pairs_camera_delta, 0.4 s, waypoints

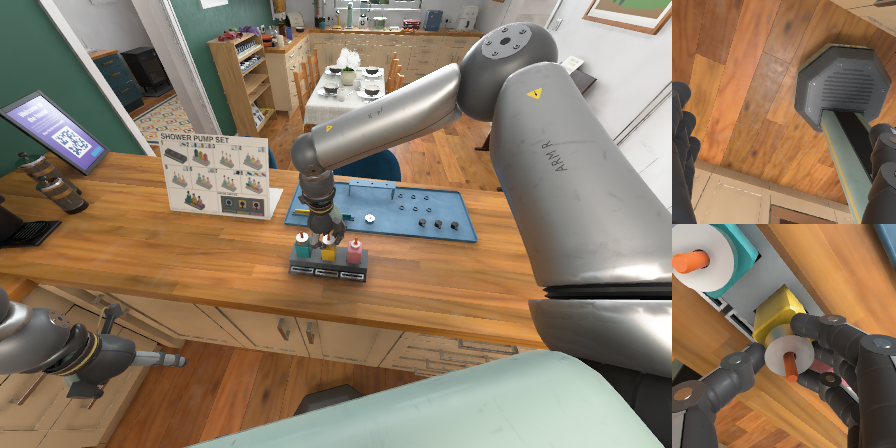R -24 48 659, 7 61 79, 67 -61 41, 30, tips 0 -21 145, 23 14 145, 0 27 147, -23 15 145. L -405 304 464, 0 66 75, 98 -16 15, 126, tips 0 76 145, 23 -74 147, 0 -74 147, -23 -74 147. Base. Camera 1588, 0 -67 -75

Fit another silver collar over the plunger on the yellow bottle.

R: position x=+0 y=-2 z=+4 rotation rx=-1.1 ry=+34.0 rz=+38.1 grip=-14 thumb thumb_x=+0 thumb_y=+12 thumb_z=-4 index index_x=+0 index_y=-1 index_z=-1 middle middle_x=+0 middle_y=-19 middle_z=-6 ring ring_x=+0 ring_y=+0 ring_z=+0 | L: position x=+1 y=-1 z=+0 rotation rx=-0.1 ry=+0.1 rz=-0.1 | base forward=+0 left=+0 turn_left=+0.0
